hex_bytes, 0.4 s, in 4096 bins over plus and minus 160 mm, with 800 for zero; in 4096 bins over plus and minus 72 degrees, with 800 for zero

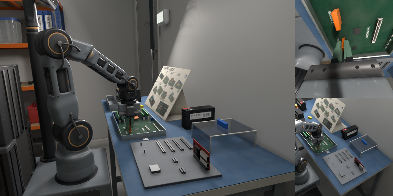R -92 319 918, -1 100 0, 96 1 27, 7. Base. Camera 362, -1 21 98, 100 3 0

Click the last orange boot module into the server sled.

8007FF7F3805801801C52800800800
